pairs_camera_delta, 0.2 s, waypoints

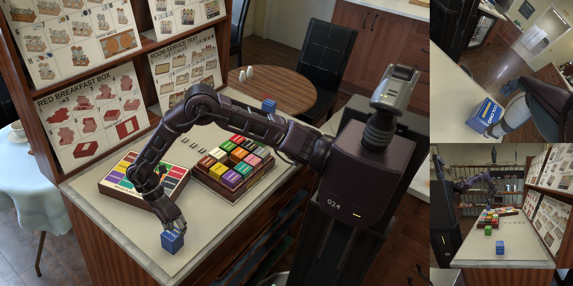R -127 245 1072, -2 76 65, 79 41 -46, 68, tips 12 -1 105, 20 80 106, 5 80 105, -8 34 56, -18 33 50. Base. Camera 994, 3 -77 -64

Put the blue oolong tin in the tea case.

position x=-3 y=+5 z=-2 rotation rx=-0.3 ry=-1.2 rz=-0.7 grip=+1 thumb thumb_x=+0 thumb_y=-1 thumb_z=+0 index index_x=+0 index_y=+0 index_z=+0 middle middle_x=+0 middle_y=+0 middle_z=+0 ring ring_x=+0 ring_y=+0 ring_z=+0 little little_x=+0 little_y=+0 little_z=+0 | base forward=+0 left=+0 turn_left=+0.0
